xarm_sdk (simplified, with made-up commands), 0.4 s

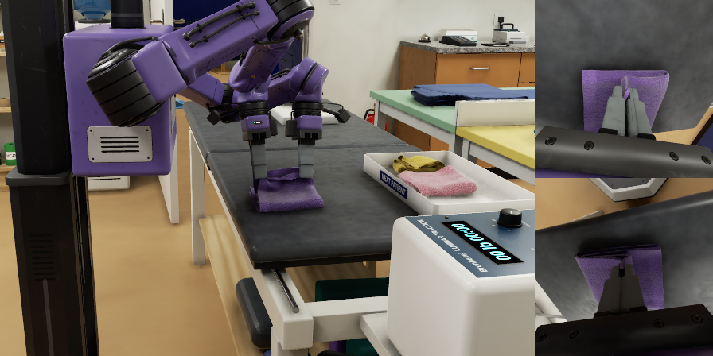R 310 90 61, 9 -25 -96, -5 97 -26, 5. L 411 94 58, -6 -26 -96, 5 -96 26, 7. Base. Camera 180 -1250 439, 10 95 -28, 99 -11 1
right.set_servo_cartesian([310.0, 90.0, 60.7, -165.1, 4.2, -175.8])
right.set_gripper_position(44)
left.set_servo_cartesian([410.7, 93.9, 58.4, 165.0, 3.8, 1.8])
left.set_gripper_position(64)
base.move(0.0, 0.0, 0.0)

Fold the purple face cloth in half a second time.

right.set_servo_cartesian([310.5, 96.2, 48.2, -167.8, 3.8, -173.9])
right.set_gripper_position(39)
left.set_servo_cartesian([410.7, 102.5, 47.2, 167.5, 3.6, 4.0])
left.set_gripper_position(43)
